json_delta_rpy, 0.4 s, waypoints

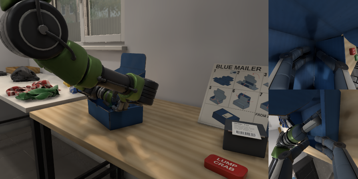R 423 -31 106, 20 73 -66, -17 -64 -75, 14, tips 0 -19 146, 12 12 145, -12 12 145. L 503 -26 24, 38 -60 -70, -20 -80 57, 12, tips 0 17 145, 12 -16 147, -12 -7 143. Base. Camera -72 -619 330, 70 68 -21, 70 -72 1

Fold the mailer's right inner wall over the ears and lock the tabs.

{"right": {"position": {"x": -0.9, "y": 1.5, "z": -1.7}, "rotation": {"roll": 0.0, "pitch": 0.3, "yaw": 0.1}, "grip": 0.42, "thumb": {"thumb_x": 0.0, "thumb_y": -0.7, "thumb_z": 0.2}, "index": {"index_x": 0.0, "index_y": 37.9, "index_z": 4.1}, "middle": {"middle_x": 0.0, "middle_y": 40.4, "middle_z": 4.2}}, "left": {"position": {"x": -3.1, "y": 0.8, "z": -5.1}, "rotation": {"roll": 0.0, "pitch": 0.8, "yaw": 0.0}, "grip": 0.13, "thumb": {"thumb_x": 0.0, "thumb_y": 0.2, "thumb_z": -0.1}, "index": {"index_x": 0.0, "index_y": 0.1, "index_z": 0.0}, "middle": {"middle_x": 0.0, "middle_y": -10.2, "middle_z": 3.3}}, "base": {"forward": 0.0, "left": -0.1, "turn_left": 0.0}}
